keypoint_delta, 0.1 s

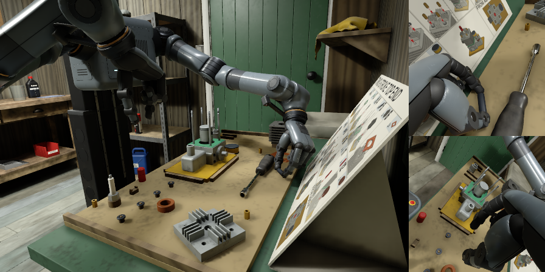R -131 87 510, 0 100 0, 49 0 87, 19, tips 17 22 124, 26 71 125, 6 44 75, -13 40 67. L 200 274 624, -40 91 -5, -31 -8 95, 15, tips 16 -24 123, 26 -69 125, 6 -44 66, -13 -41 59. Base. Camera 301, -1 26 96, 100 5 0

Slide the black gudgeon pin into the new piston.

R500500500t500500500i500500500m500500500r500501499 L500496500504501487495498515t501490498i499511497m500500499r500500500 B500500500
